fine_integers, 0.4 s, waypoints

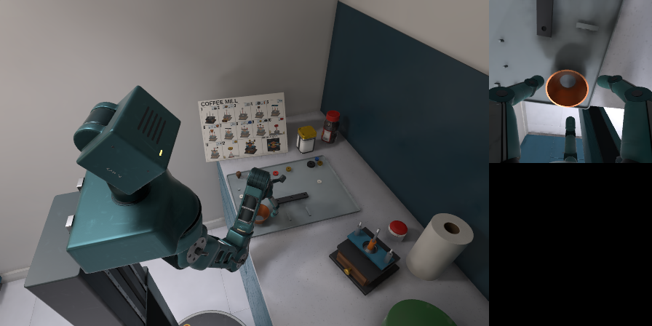R 347 300 92, 0 0 -100, -33 -95 0, 96, tips 0 -56 152, 49 28 152, -49 28 153. Base. Camera 169 -387 991, 13 72 -68, 98 -21 -4
34662,30004,9189,-30964,5206,-39,9571,0,-5596,15247,4877,2816,15221,-4866,2809,15269,0,0,0

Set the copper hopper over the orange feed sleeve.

33774,30475,7898,-30943,5181,17,9622,0,-5666,15246,4919,2817,15221,-4906,2809,15269,-22,0,-6
